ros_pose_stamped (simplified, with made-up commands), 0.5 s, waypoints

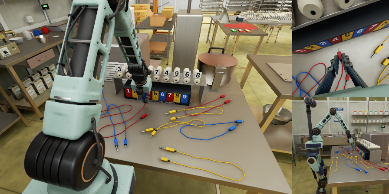R 577 -65 916, 35 -5 -94, -13 -99 1, 14. Base. Camera -110 -181 1465, 79 13 -60, 14 -99 -3
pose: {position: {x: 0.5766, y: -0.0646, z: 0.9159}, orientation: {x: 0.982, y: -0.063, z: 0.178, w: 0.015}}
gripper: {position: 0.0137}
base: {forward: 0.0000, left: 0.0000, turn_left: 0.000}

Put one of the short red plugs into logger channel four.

pose: {position: {x: 0.5930, y: -0.0670, z: 0.9029}, orientation: {x: 0.982, y: -0.040, z: 0.182, w: 0.008}}
gripper: {position: 0.0003}
